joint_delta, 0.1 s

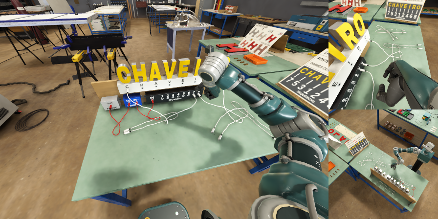R joints 66 60 -49 116 51 -113 145, 544 -299 205, 53 22 -82, -6 -95 -30, 10, tips 18 29 106, 18 65 107, 7 43 74, -10 41 66, -22 39 60. Torso joints 645. Base. Head -11 46. Camera 132 -21 547, 68 -14 -72, -20 -98 0

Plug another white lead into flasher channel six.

R498501498495508503481501t500500500i500500500m500500500r500500500l500500500 B500500500 E500500
